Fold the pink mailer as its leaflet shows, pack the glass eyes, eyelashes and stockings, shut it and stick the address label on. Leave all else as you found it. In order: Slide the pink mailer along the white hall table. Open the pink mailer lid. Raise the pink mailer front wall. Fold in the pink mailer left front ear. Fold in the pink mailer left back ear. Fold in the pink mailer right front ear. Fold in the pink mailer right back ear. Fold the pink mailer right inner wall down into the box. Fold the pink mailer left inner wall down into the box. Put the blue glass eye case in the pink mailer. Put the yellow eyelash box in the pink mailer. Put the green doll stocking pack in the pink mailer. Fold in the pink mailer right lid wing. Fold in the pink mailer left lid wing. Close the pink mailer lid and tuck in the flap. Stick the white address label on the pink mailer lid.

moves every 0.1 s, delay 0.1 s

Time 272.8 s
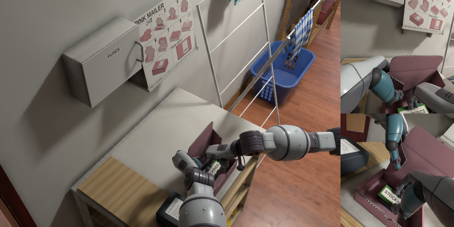C546 R545809473496600501411496545027t521534653i530583654m506580654e679784491 L523790467536577553582501443028t521467653i529418654m506419654e533730309

Ri500500501m500501501 L494500492496500502500t501504500e497490496
L489500485493500504500t501501500i500502500e495485494
L486499480491500506500t501499500e496483492
L483500477489500508500t500496500e496483491
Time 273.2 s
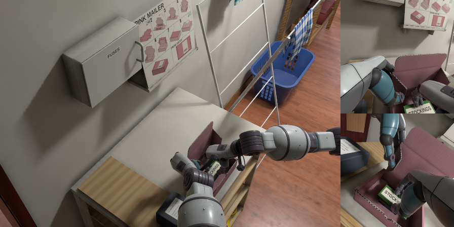C546 R545809473496600501411496545027t521534654i529582654m506581654e679784491 L520790461532582547582501443037t522474653i530416655m506417655e532726307

L480498475487500509500t500495500
R504509498 L483498478486500509500t499495500
R508502495 L486490485489500507500
R514491491t500499500m500502500 L492482494492500505500t500498500
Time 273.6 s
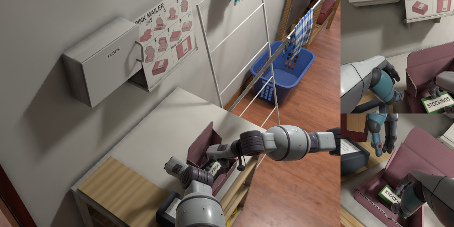C546 R546808472496600501411496545027t521535653i529584655m506581655e679784491 L513789451521592532582501443032t521469653i530417655m506417655e531719304

R520476486t500497500 L497472501494501504500
R523467487500501499500 L501465506495501503500e492483510
R522472493499502499500 L502462508495500503500e491483513
R520481503498504500500 L505465513494500503500e490487519
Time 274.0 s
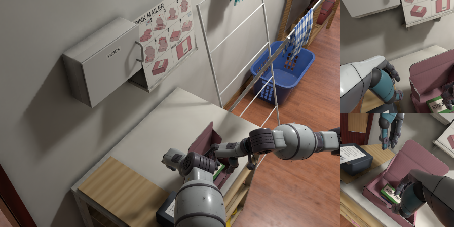C546 R554798467497600501411497546030t521533653i529583655m506583655e681784491 L511776451515596524582501442031t521468653i530417655m506417655e528713305

R519490514496506501500 L509474518494500504500e490492527
R521495527495508503500 L514481526493500505500e489496536
R525496537493511505500 L521486533493500505500e489499546
R525499539493511505500 L525491535494500506500e491502549
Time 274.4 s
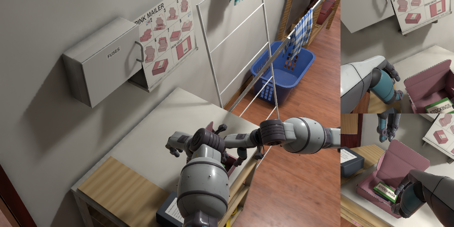C546 R563793475493600495417497555030t521532653i529583655m506583655e689784493 L515764459509598516582502442030t521468653i530417655m506417655e524709316

R519501534493509505500 L526496533497500509500e494506544
R509506526492508505500 L524500530501500511500e498510537
R497512520491507505500 L522504526504500511500e501514530
R490516516490505506500 L519504521505499510500e502513524
